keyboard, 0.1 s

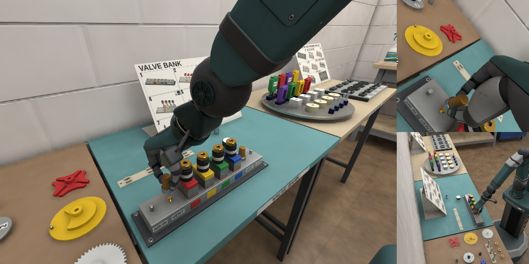R -70 268 289, 0 100 -1, -78 1 63, 7, tips 16 30 124, 16 60 125, 7 45 63. Base. Camera 360, -1 47 88, 100 2 0

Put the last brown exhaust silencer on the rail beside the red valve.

> d1 f7 w1 x7
